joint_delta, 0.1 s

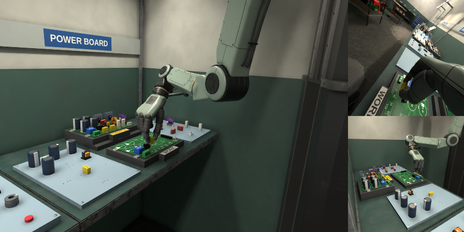R joints 44 6 89 35 -109 -108, 406 -175 75, 1 0 -100, 33 95 0, 9, tips 19 36 148, 21 75 150, 8 54 76, -13 51 67. Torso joints 787. Camera 93 596 370, 27 -93 -24, -96 -29 4

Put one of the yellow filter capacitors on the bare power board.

R511503471486514471491t502518495i503482494m500500500r500500500
